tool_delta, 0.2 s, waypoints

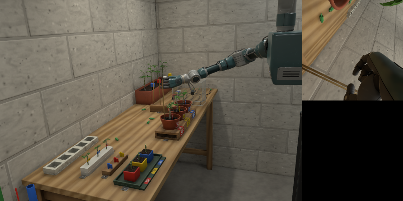R 47 368 1625, -83 21 52, -53 -1 -85, 10, tips 18 29 106, 18 64 107, 7 44 74, -10 40 66, -21 39 59. Base. Camera 549, -2 27 96, 100 6 0

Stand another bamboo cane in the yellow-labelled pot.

R512500503500500500501t500499500m500500500r500500500l501500500 B500500500
